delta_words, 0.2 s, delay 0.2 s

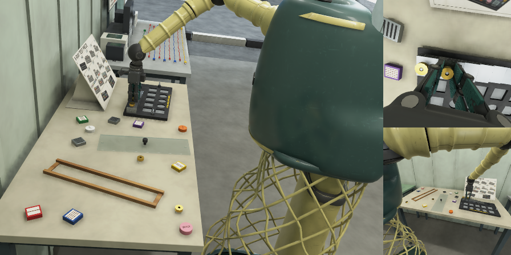R -192 761 1633, 0 100 -1, 15 1 99, 24. Base. Camera 835, 6 48 87, 99 -13 0

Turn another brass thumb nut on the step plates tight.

R near 1 cw 29 close 9 B500500500
